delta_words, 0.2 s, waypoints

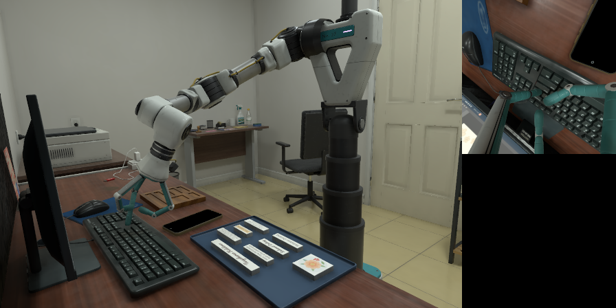R -289 312 746, -50 87 -1, 47 26 -84, 9, tips 0 1 199, 14 8 146, -14 8 146. Base. Camera 355, -1 18 98, 100 5 0

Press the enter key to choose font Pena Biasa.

R right 5 up 30 near 4 tipnear 5 cw 3 tipright 4t500500500i500500500m500500500 B500500500
